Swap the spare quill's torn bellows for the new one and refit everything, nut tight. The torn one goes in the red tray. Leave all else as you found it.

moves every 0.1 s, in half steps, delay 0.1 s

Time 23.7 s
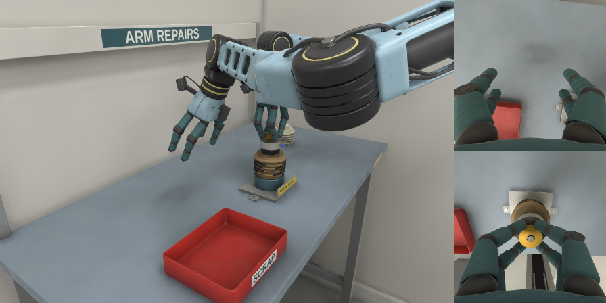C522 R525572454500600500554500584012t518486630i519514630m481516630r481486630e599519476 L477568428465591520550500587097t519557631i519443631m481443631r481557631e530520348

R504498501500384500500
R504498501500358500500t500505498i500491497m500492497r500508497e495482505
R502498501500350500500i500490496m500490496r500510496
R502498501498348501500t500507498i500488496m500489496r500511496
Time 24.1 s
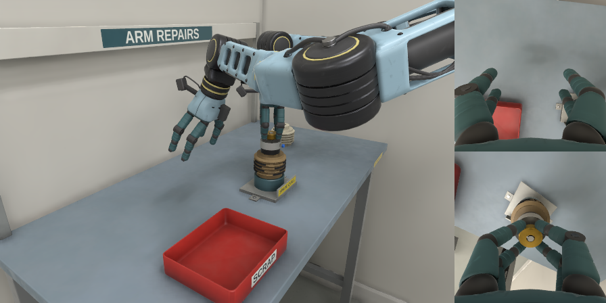C522 R525572454500600500481500598012t519486630i519514630m481515630r481486630e598517477 L477568428465591520550500587097t519557631i519443631m481443631r481557631e530520348

R502496501498346501500t500507497i500488495m500488495r500512495
R502498501498346501500
R502498501500346500500m500489496
R502496501500346500500e494482502
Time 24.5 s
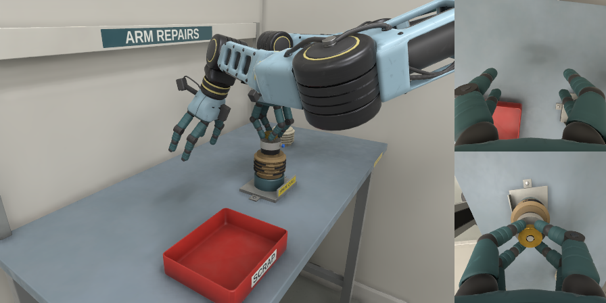C522 R525572454500600500412500547011t519487630i519514630m481514630r481486630e598516478 L477568428465591520550500587097t519557631i519443631m481443631r481557631e530520348

R502496501500346500500
R502498501498346501500
R502498501498346501500
R502498501498348501500
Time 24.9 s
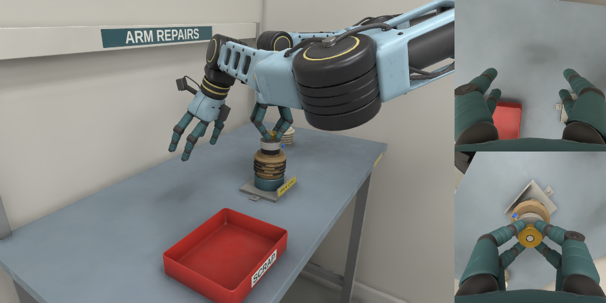C522 R525572454500600500408500461011t519486630i519514630m481514630r481486630e598514479 L477568428465591520550500587097t519557631i519443631m481443631r481557631e530520348

R502496501500348500500
R502496501500346500500e495486497
R502496499500346500500
R502498501500346500500
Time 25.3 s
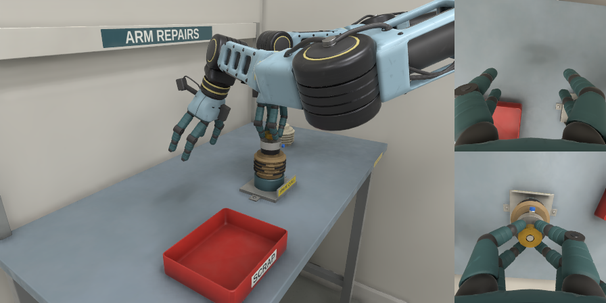C522 R525571454500600500461500408011t519486630i519514630m481514630r481486630e597513479 L477568428465591520550500587097t519557631i519443631m481443631r481557631e530520348

R502498499498346501500
R502498501498346501500
R502496501498346501500e498488501
R502496499501348502500
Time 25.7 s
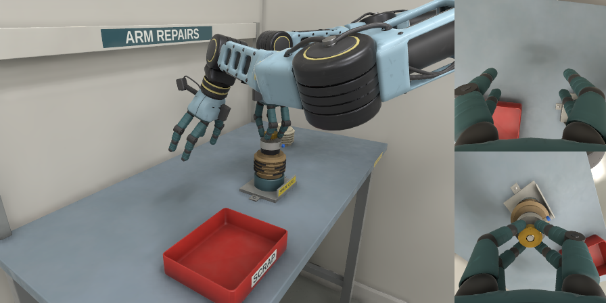C522 R525571454501600500557499418011t519487630i519514630m481514630r481486630e597511480 L477568428465591520550500587097t519557631i519443631m481443631r481557631e530520348

R502496499501348502500
R504498499500346500500
R504498501500372500500
R504498501500420500500
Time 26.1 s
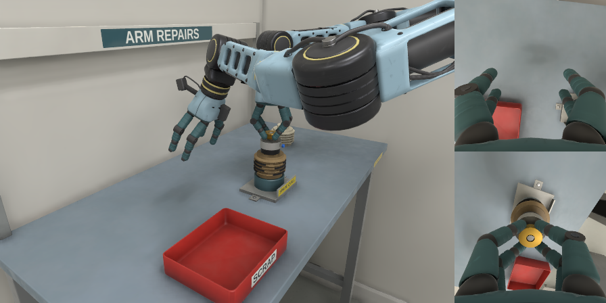C522 R525571454500600500599500489011t519487630i519514630m481514630r481486630e597510480 L477568428465591520550500587097t519557631i519443631m481443631r481557631e530520348

hold
Rt499504499i501490497m501492497r501510497
Rt499503499i501492497m501494497r501507497
Ri501492497m501494498r501507497
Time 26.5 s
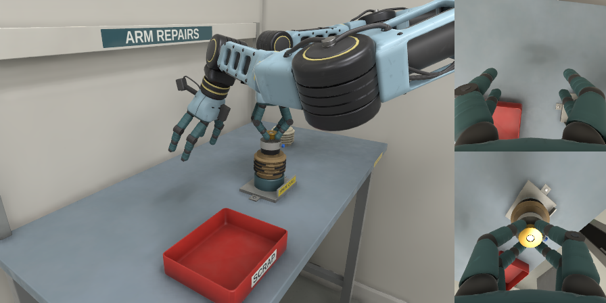C522 R525571454500600500600500504012t519486630i519514630m481515630r481486630e597510480 L477568428465591520550500587097t519557631i519443631m481443631r481557631e530520348

Rt499503499i501494498m501495498r501506498
Rt500501500i500498500m500498500r500502500
Rt500499500i500501500m500501500r500499500
Rt500497500i500503500m500503500r500497500
Rt500495500i500505500m500505500r500495500
Rm500504500r500496500
hold
